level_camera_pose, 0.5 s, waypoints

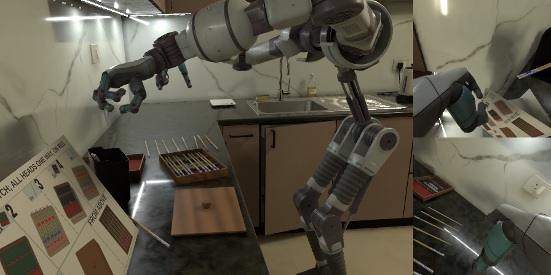R -164 218 1690, 0 100 0, -98 0 -18, 119, tips 21 -14 152, 30 130 154, 6 130 154. L -233 167 850, -6 68 -73, 96 25 15, 2, tips 24 -42 133, 26 -75 136, 9 -54 93. Base. Camera 1284, -1 28 96, 100 4 0
R459554672500600500402500482119t500500500i500500500m500500500 L442542463494568427596525515002t500500500i500500500m500500500 B500500500

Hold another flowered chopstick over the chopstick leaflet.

L437550470508571430596514525002
